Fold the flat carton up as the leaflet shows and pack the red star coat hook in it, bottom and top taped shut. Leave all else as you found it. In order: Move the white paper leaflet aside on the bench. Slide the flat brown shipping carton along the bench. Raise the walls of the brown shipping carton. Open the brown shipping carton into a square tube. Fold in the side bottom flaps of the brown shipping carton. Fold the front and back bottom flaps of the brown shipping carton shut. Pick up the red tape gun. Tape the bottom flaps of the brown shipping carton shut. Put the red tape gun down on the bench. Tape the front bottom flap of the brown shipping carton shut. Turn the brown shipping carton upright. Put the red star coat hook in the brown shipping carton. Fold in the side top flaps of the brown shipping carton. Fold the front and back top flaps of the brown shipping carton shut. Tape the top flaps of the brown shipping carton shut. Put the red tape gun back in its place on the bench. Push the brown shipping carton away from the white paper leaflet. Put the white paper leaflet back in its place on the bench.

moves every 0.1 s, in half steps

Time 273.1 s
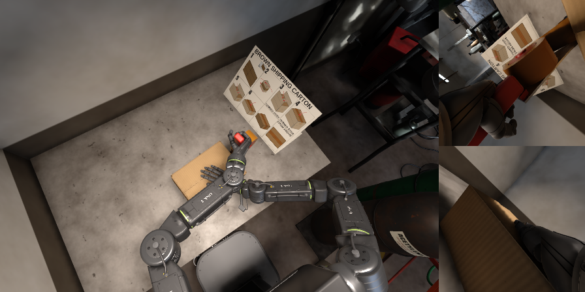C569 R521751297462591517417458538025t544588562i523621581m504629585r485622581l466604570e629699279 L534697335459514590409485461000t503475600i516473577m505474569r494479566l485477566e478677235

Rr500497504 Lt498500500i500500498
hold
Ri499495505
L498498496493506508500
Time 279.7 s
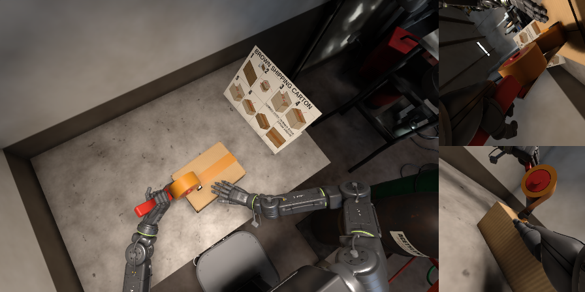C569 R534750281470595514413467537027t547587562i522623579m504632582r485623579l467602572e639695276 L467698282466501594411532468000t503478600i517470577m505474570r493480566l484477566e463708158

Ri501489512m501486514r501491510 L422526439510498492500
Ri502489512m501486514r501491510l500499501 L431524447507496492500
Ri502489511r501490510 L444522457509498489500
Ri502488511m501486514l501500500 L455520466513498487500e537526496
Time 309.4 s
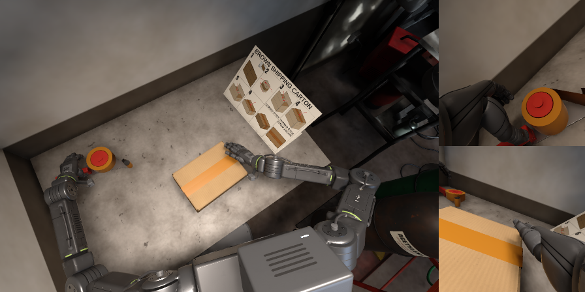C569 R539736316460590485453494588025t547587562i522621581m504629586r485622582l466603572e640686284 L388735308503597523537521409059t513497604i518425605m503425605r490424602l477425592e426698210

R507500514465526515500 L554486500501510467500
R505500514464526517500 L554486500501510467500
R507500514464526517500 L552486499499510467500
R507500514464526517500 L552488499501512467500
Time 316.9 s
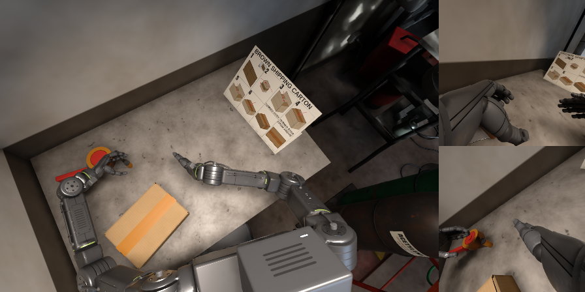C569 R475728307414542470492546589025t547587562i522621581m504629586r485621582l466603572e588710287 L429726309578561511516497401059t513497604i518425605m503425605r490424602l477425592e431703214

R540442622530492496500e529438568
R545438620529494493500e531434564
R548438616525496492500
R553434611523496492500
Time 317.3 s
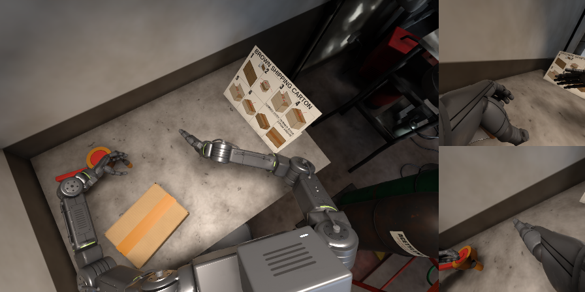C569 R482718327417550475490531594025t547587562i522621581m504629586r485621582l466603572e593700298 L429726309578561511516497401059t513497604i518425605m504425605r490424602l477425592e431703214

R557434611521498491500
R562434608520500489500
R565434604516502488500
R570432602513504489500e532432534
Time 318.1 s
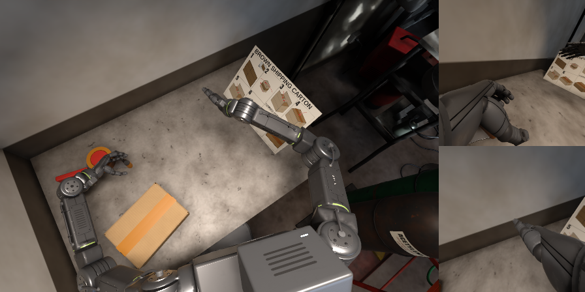C569 R505697362423563487498518598025t547587562i522621581m504629586r485621582l466603572e605679309 L429726309578561511516497401059t513497604i518425605m503425605r490424602l477425592e431703214

R591436584500516492500
R596436582500520494500
R600438576497522495500
R603440573495526497500e530456504
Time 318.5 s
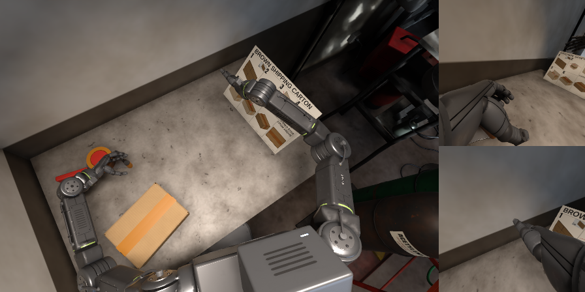C569 R520687376425566494509519598025t547587562i522621581m504629586r485621582l466603572e610672310 L429726309578561511516497401059t513497604i518425605m503425605r490424602l477425592e431703214

R606442570492528498500
R611446567492530500500
R614448561489532501500
R617452556489536503500
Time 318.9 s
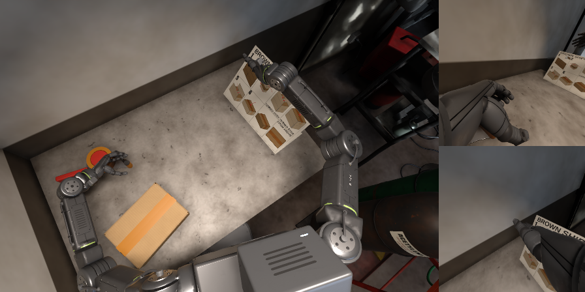C569 R536679386425566503524523594025t547587562i522621581m504629586r485621582l466603572e615665310 L429726309578561511516497401059t513497604i518425605m503425605r490424602l477425592e431703214

R620456553487538503500
R623462549486542505500e524472494
R626470546486542505500e524470494
R629476543486544505500
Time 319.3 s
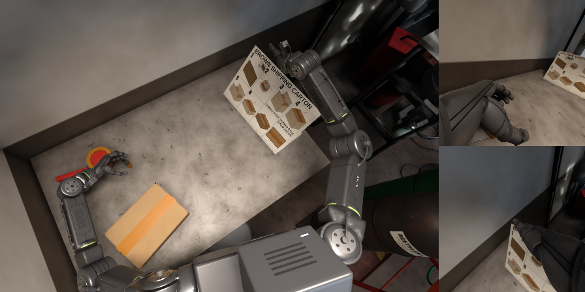C569 R559672397425564516546533583025t547587562i522621581m504629586r485621582l466603572e620660309 L429726309578561511516497401059t513497604i518425605m503425605r490424602l477425592e431703214

R633484538486544505500
R634494534486544505500
R633508529487544503500
R630526526490540499500
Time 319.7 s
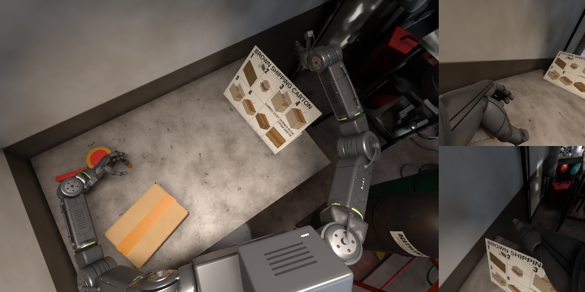C569 R581671403429564530564540566025t547587562i522621581m504629586r485621582l466603572e624658307 L429726309578561511516497401059t513497604i518425605m504425605r490424602l477425592e431703214

R622542522491534495500
R602570521497520489500
R578588517502508486500e510520492
R547572510504500486500
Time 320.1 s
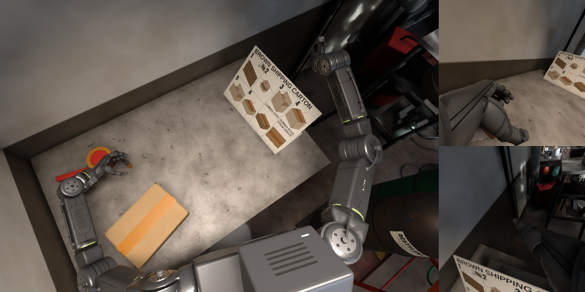C569 R597681407436568535572539557025t547587562i522621581m504629586r485621582l466603572e626660305 L429726309578561511516497401059t513497604i518425605m503425605r490424602l477425592e431703214

R524540504
hold
hold
hold
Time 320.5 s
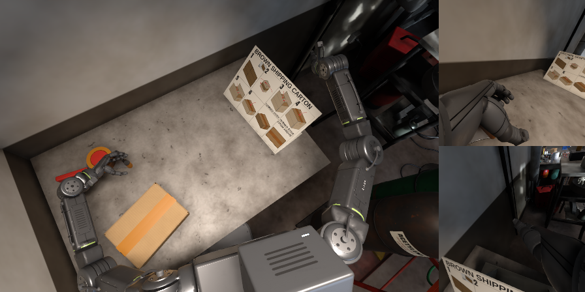C569 R600686408438570536573535558025t547587562i522621581m504629586r485621582l466603572e627661305 L429726309578561511516497401059t513497604i518425605m503425605r490424602l477425592e431703214

hold
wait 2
R497498497
hold
hold
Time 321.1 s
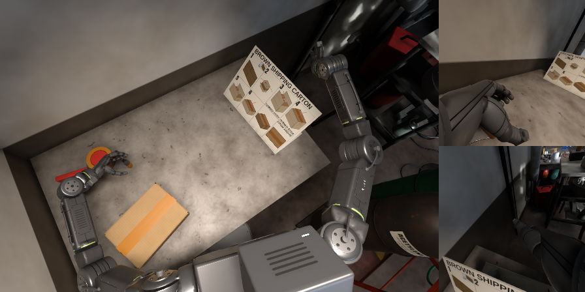C569 R599686408438570536574535558025t547587562i522621581m504629586r485621582l466603572e627661305 L429726309578561511516497401059t513497604i518425605m503425605r490424602l477425592e431703214

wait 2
Rt502498501i500498502
Rt515484510i499492509m500495505r500499502
Rt518460525i497484515m500484512r502491509l502498503
Rt501436537i496477518m500472516r503480516l505493508
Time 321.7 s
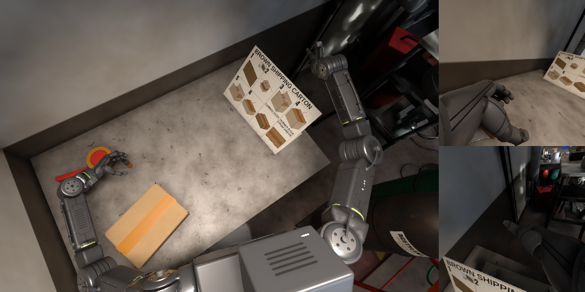C569 R599686408438570536574535558037t563565577i520610592m504619594r486617587l467602573e627661305 L429726309578561511516497401059t513497604i518425605m503425605r490424602l477425592e431703214

Rt465422534i497477515m500471513r504475516l508487513
Rt454437520i498483509m500479508r503478511l508487511
Rt463462505m500487503r502486505
Rt482481498l502497502
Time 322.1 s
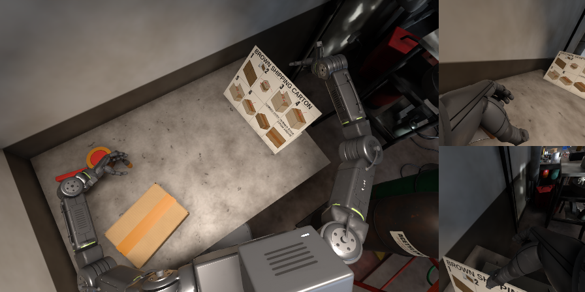C569 R599686408438570536574535558081t521495605i518590604m504592605r490591601l475589585e627661305 L429726309578561511516497401059t513497604i518425605m503425605r490424602l477425592e431703214

Rt491492498l501498501
R492516490t493506500i500491501m500493500r500494501l501496503
R475548477t495511501i500485502m500488501r500489501l501492505
R464576465t498511501i500485501m500487501r500487500l501492504
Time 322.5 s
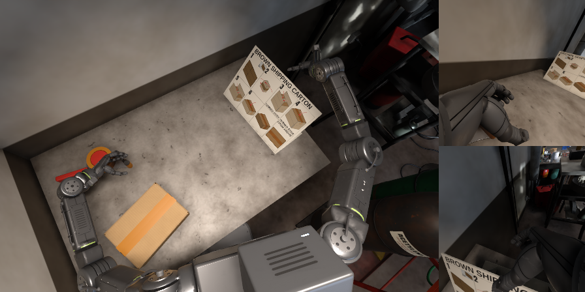C569 R598689407438570536574535558074t513497605i518581605m504585605r490585602l476585587e628662304 L429726309578561511516497401059t513497604i518425605m504425605r490424602l477425592e431703214

R456590461t499511500i500488500m500487500r500489500l501493503
R461582467t500510500i500490500m500488500r500489500l500492502
R470566473t500510500i500496500m500489500r500489500l500490501
R480542482t500504500i500495500m500495500r500495500l499496500
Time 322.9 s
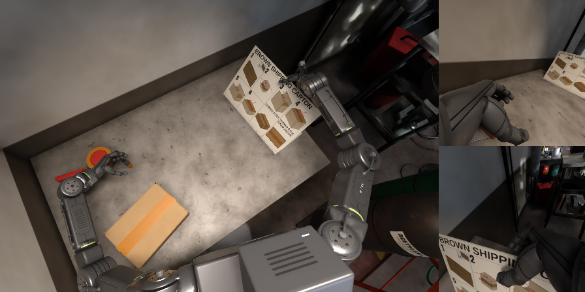C569 R591704401438570536574535558046t513510605i518568606m504568605r490569602l477570593e630669301 L429726309578561511516497401059t513497604i518425605m503425605r490424602l477425592e431703214

Rt500504500m500496500r500495500
Rt500501500i500499500m500499500l500499499
Rt501512498i500494499m500496499
Rt500500499i500499500m500499500
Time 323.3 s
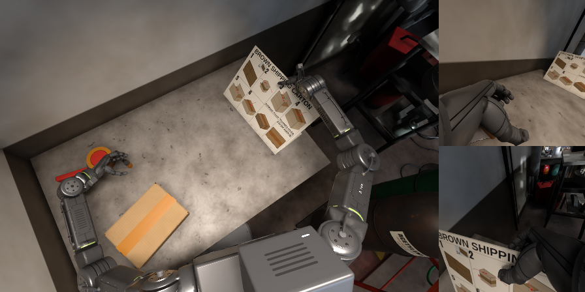C569 R590705400438570536574535558036t513516604i518564605m504565605r490566602l477568592e630670301 L429726309578561511516497401059t513497604i518425605m503425605r490424602l477425592e431703214

Rt500500499
Rt500500501i500498500m500498500r500497500l500497500
Rt500503501i500495500m500495500r500495500l500495500
Rr500495500l500494500
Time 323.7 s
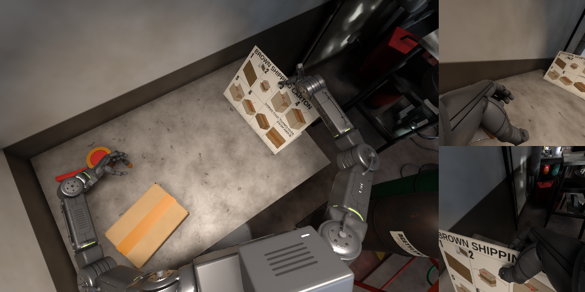C569 R590705400438570536573535558032t513517605i518561605m504562605r490562602l477564592e630670301 L429726309578561511516497401059t513497604i518425605m503425605r490424602l477425592e431703214

Rt500505500i500495500m500495500r500495500l500495500
Rt500505500i500495500m500495500r500495500l500495500
Rt500505500i500495500m500495500r499495500l500495500
Rt500505500i500495500m500495500r499495500l500495500
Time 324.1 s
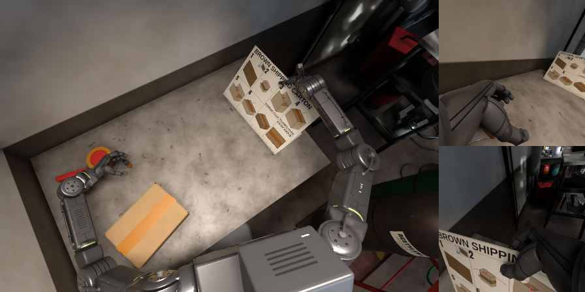C569 R590705400438570536573535558021t513522605i518555605m504556605r490556602l477558592e630670301 L429726309578561511516497401059t513497604i518425605m503425605r490424602l477425592e431703214

Rt500505500i500495500m499495500r500494500l500495500
Rt500505500i500495500m499495500r500494500l500495500
Rt500505500i500495500m500495500r500494500l500495500
Rt499505500i500495500m500495500r500494500l500495500
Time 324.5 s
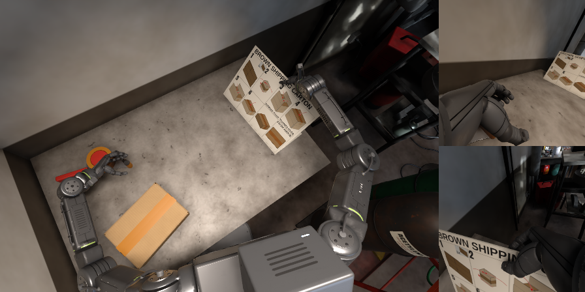C569 R590705400438570536573535558010t513527605i518549606m503550605r489549603l477552592e630670301 L429726309578561511516497401059t513497604i518425605m503425605r490424602l477425592e431703214

Rt499506500i500494500m500495500r500494500l500495500
Rt500500499i500494500m500495500r500494500l500495500
Ri500495500m500495500l500495500
R501502498t500506498i500498499m500499499r500495499l500494500
